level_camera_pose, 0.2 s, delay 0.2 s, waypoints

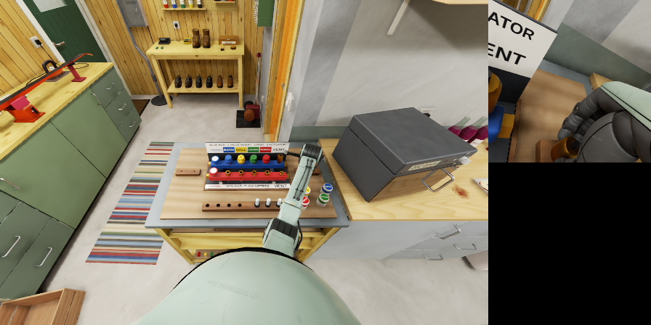R 310 739 608, 0 100 0, 50 0 87, 22, tips 20 32 148, 31 73 150, 8 74 150, -13 48 77. Base. Head 7 49. Camera 1680, 0 75 66, 100 0 0
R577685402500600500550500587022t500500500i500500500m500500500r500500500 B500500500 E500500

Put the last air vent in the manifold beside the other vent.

R577684402500600500550500587007t500511498i499493498m499495498r500500498
